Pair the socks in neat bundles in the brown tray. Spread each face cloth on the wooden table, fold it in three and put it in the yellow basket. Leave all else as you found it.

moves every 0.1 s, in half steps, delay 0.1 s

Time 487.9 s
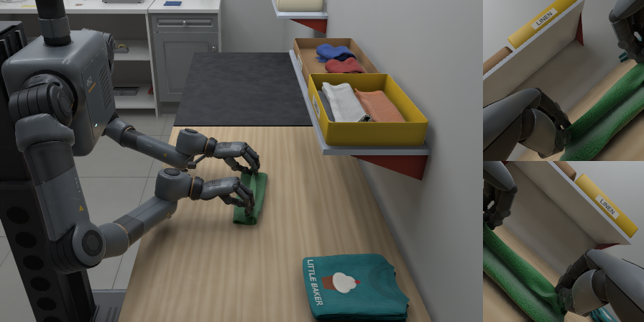C531 R504688497563577494577437504000t517550619i524555625m506558626r487549621e417654417 L511688544563577494424563517000t518456621i525440626m506442625r487449621e383665592

R499498498
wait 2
R503500498
R509500499502500499500 L499498498
R513502498 L497498500
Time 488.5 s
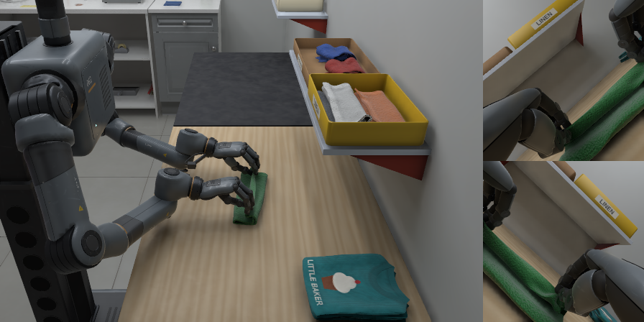C531 R505688496563577494577437504000t517550619i524555625m506558626r487549621e418654417 L511688544563577495424563517000t518456621i525440626m506442625r487449621e384665592

R514502499 L497498500
R516502498 L497498500499500498500
R515504497499500498500 L496498498
R512504496
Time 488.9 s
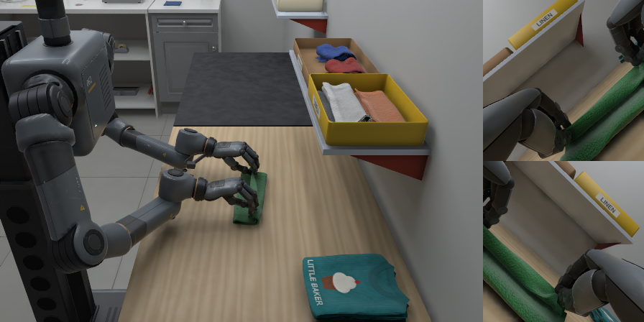C531 R508688496564577495577436504000t517550619i524555625m506558626r487549621e419654418 L511687544564577494425563517000t518456621i525440626m506442625r487449621e383665591

R509502499 L499498498
hold
hold
R500500500 L500498500502500499500
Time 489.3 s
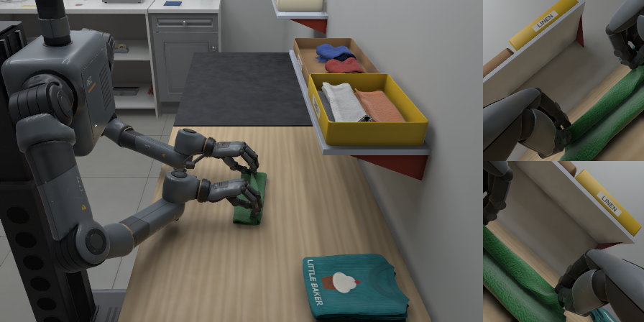C531 R510689496564576495577436504000t517550619i524554625m506558626r487549621e419654418 L510687543564577494425564517000t518456621i525440626m506442625r487449621e382665591

hold
hold
R500500500501500502500 L500500500500498503500
R500498500501500504500t505523487i498479490 L498500501499498506500
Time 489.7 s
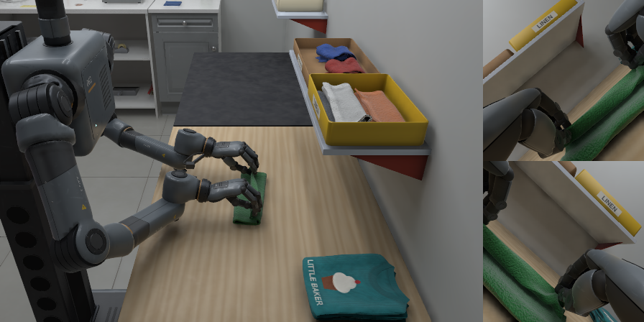C531 R510689496564576495577436504000t517550619i524554625m506558626r487549621e419654418 L510687543564577495425564517000t518456621i525440626m506442625r487449621e382666591

R499498498501500509500t503515492i499484493m500489494r500502500 L500498503500500507500t502479490i498520492m500509496r500498500
R497496500501500512500t501499500i500494497m500495496r499506500 L500498503500500510500t500496499i499509497m500503498r499494500
R496496501501502512500t500484504i500505500m500503498r499508500 L498498501501500512500t499510502i500500499m500498499r499492500
R494498499501502514500t501486505i500503500m500500499r499507500 L497498500502500513500t499510502i500501499m500499499
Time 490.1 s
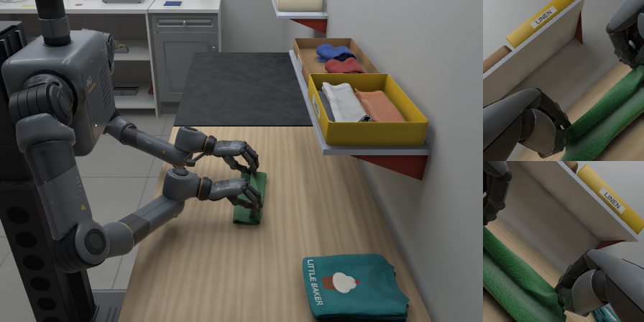C531 R509688496559581495581441503000t516548620i524555624m506556625r487552621e419653418 L510687544559581495421559516000t518457621i525440626m506442625r487446621e386664596

R491498501501500514500t501482504i501508500m500507500r499509500 L494498499501500514500t499515502i500496499m500495500r499493500
R490498503501500514500t500493501i500504500m500503500r500505500e506494495 L494498499501500514500t499508501i500498500m500497500r500497500
R490498503502500516500t500492500i501507500m500507500r499508500e506494495 L494500499502500516500t500507500i501494500m500494500r499494500
R490498503502498516500 L496498501502500516500t500503500i500496500
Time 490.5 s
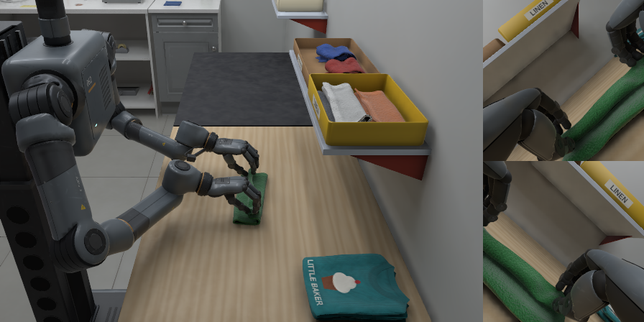C531 R507688496550587496587450503013t517532624i525561624m506561624r486561621e420653417 L509687544550586496415550517016t517470624i525438625m506438624r486438621e391662601

R488498501502500516500t500497500 L493498500501500519500
R486498501501500519500t500499500 L490498500501500519500t500502500i500497500m500498500r500497500
R480498502501498522500t500497500i500503500m500502500r500503500 L487498499502502520500t500502500m500498500r500497500
R474498502502498523500m500502500 L483498500503502525500
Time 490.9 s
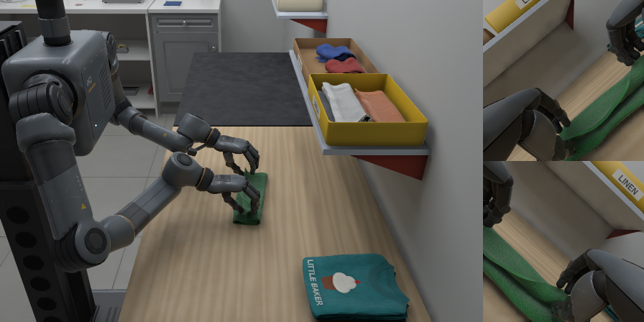C531 R504688496540592497592460503021t517528624i525565625m506566624r486566621e420652417 L507687544540592496410540517022t517472623i525434624m506434624r486434621e395661604

R470500502502500526500i500502500 L478498501503502528500i500499500
R468500504503500528500t500498500i500502500m500502500r500502500 L476500500503502528500t500502500i500498500m500498500r500498500e527490517
R467498506502498526500t500498500m500502500 L476500500503500525500t500502500m500498500e527492513
R471500504500498524500 L478500501502500523500e520494508
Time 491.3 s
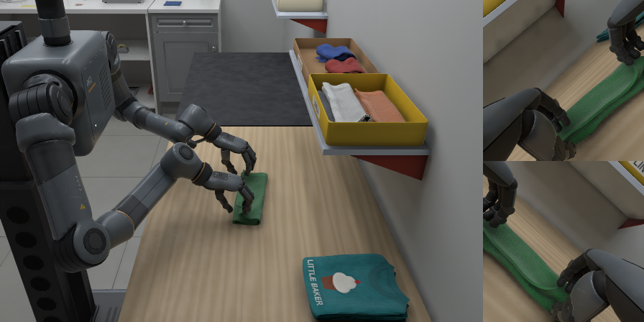C531 R497688497520598499598480503027t517525624i525568625m506568625r485569621e420652417 L501687544519598498404519519027t517475623i525432625m506432624r485431621e402659608

R476500505501500519500 L483498500501502519500i500499500
R484498505501500512500 L487498499502502513500
R491496504 L493494497
R497490502500498503500t500498500i500502500m500502500r500502500 L498488497t500502500i500498500m500498500r500498500
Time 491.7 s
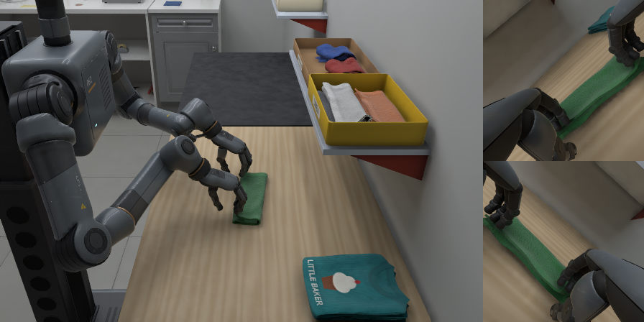C531 R492688498508600500600492504029t517524624i526569625m506569625r485570621e421653418 L497687544507600499402507520029t517476623i526430625m506431624r485430621e404658609

R501480504500498500500 L500482497499502498500
R501474504499498496500 L499476496500504497500t500502500
R499476506e510494497 L499476496499504496500
R500482503499498496500 L498480497499504496500
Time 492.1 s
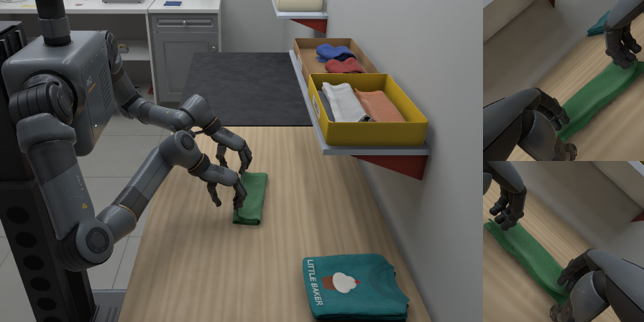C531 R491684499509600500599491505032t517523624i526571625m506571625r485571621e422652418 L497683543509600499403509522032t517477623i526429625m506429624r485428621e405658609

R500488500 L499490498
R500496500
hold
hold
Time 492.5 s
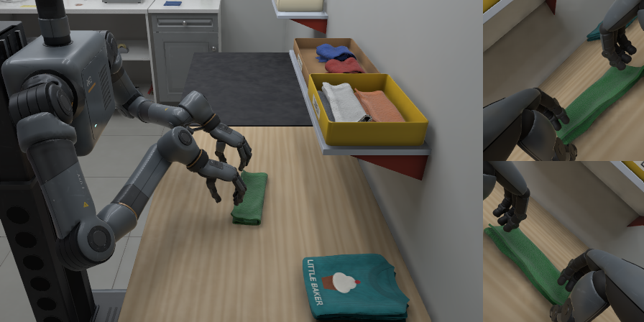C531 R492682499511599500599489506032t517522624i526571625m506571625r485572621e423651417 L497681542510599499403510523033t517478623i526429625m506429624r485428621e405657610

hold
R507502500500502500500 L509500499500502500500
R517504500502504499500 L519500496499504498500
R527506500502504499500 L528504494498506497500
R530508500500504497500 L531508495498508497500
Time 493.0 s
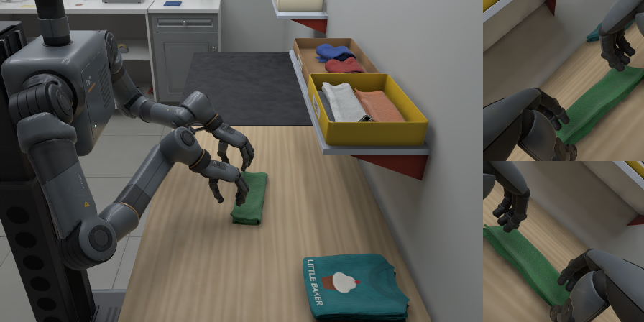C531 R494682499511599500599489504032t517522624i526571625m506571625r485572621e424652418 L500681542511599498404511525033t517478623i526429625m506429624r485428621e406657609

R523512501500504497500 L525510497499506498500
R516514501 L515512497499504498500
R507516500 L506516498
R502520499 L502518499
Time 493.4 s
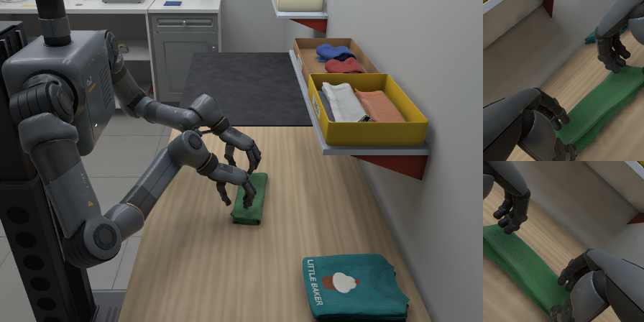C531 R499685499512599500599488502032t517522624i526571625m506571625r485572621e425652420 L504684541512599496405513529033t517478623i526429625m506429624r485428621e409657609

R499524498 L500524500
R500526500t500498500i500502500m500502500r500501500 L500526500t500502500i500499500m500498500r500499500
R500522500 L500524500
R500516500i500501500m500501500r500501500 L500518500m500499500r500499500
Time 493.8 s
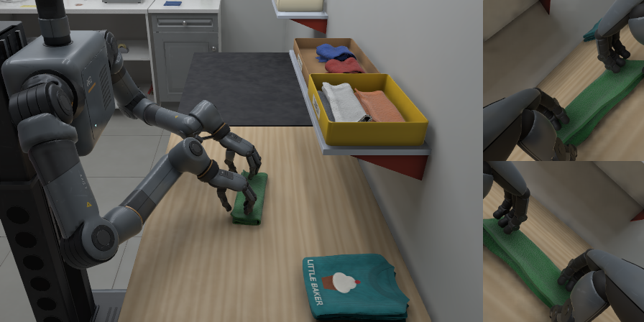C531 R499691499512599500599488502035t517521624i526572625m506573625r485572621e423653420 L505689541512599496405513529035t517479623i526428625m506427624r485428621e408658608

R500510500
L499502498
hold
hold
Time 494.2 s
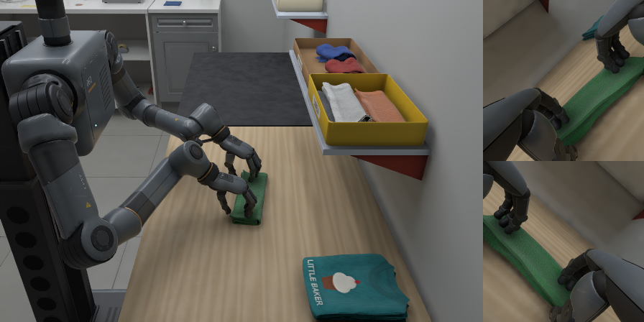C531 R499692499512599500599488502036t517521624i526573625m506573625r485573621e423653420 L505690541512599496405513529036t517479623i526428625m506427624r485427621e407658608

hold
R500502500 L500502500
R500504500 L500506500
R500506500 L500508500
R500506500 L500506500
R500506500 L501506502
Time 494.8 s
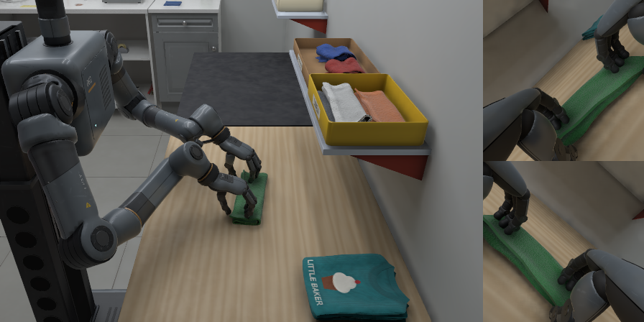C531 R499693499512599500599488502036t517521624i526573625m506573625r485573621e423654420 L505691541512599496405513529036t517479623i526428625m506427624r485427621e407658608

R503508500 L503508500
L502508499
R500504500 Li500499500
R500504500500500500500 L500506500500500500500
